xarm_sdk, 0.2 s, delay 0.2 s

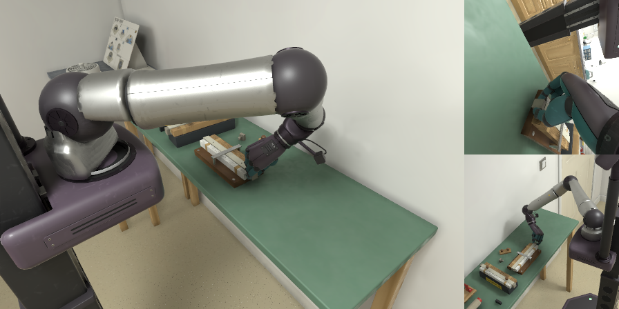R 455 1 40, 3 49 -87, -100 6 0, 7, tips 16 31 124, 15 62 125, 7 44 64, -10 43 57, -22 41 52. Base. Camera -29 -531 594, 50 66 -56, 77 -63 -5
arm.set_servo_cartesian([454.6, 0.8, 40.1, 179.9, 29.7, -93.2])
arm.set_gripper_position(59)
arm.move_thumb(15.7, 31.4, 123.8)
arm.move_index(15.4, 61.7, 124.7)
arm.move_middle(6.7, 44.3, 64.2)
arm.move_ring(-10.5, 42.6, 57.4)
arm.move_little(-22.1, 41.4, 52.2)
base.move(0.0, 0.0, 0.0)

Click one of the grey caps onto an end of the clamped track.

arm.set_servo_cartesian([455.2, 14.5, 40.7, 179.9, 29.7, -93.2])
arm.set_gripper_position(0)
arm.move_thumb(19.4, 65.0, 108.2)
arm.move_index(21.6, 29.3, 108.0)
arm.move_middle(6.7, 45.3, 63.5)
arm.move_ring(-10.4, 43.5, 55.6)
arm.move_little(-21.9, 41.2, 51.8)
base.move(0.0, -0.2, -0.1)
